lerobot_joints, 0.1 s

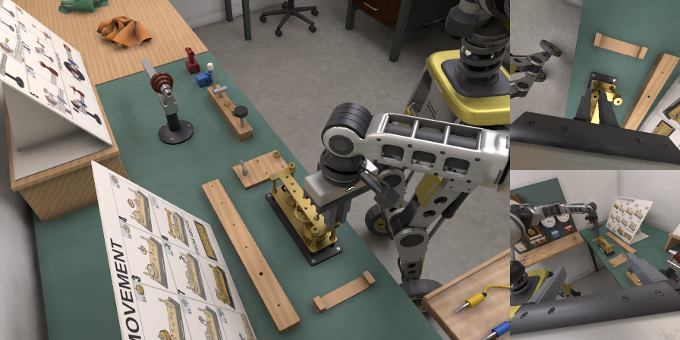R joints 46 44 -19 105 -60 83 -44, 411 -125 1195, -6 93 -35, 100 7 1, 110. L joints 43 76 -50 107 -102 87 143, 382 396 945, 0 1 -100, 90 43 0, 14. Torso joints 475. Base. Camera 505 815 1536, 2 -68 -73, -100 4 -6
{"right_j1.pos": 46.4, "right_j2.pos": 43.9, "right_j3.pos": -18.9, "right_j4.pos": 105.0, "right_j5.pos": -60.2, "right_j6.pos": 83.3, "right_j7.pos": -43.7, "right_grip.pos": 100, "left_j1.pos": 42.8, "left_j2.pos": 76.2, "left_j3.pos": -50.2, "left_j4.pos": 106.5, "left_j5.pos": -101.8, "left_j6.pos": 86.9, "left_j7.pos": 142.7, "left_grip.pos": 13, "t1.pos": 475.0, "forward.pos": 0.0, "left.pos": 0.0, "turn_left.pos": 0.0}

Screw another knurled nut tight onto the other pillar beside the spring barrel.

{"right_j1.pos": 46.4, "right_j2.pos": 43.9, "right_j3.pos": -18.9, "right_j4.pos": 105.0, "right_j5.pos": -60.2, "right_j6.pos": 83.3, "right_j7.pos": -43.7, "right_grip.pos": 100, "left_j1.pos": 43.2, "left_j2.pos": 76.1, "left_j3.pos": -50.6, "left_j4.pos": 106.2, "left_j5.pos": -101.4, "left_j6.pos": 87.0, "left_j7.pos": 116.6, "left_grip.pos": 0, "t1.pos": 475.0, "forward.pos": -0.2, "left.pos": 0.0, "turn_left.pos": 0.0}
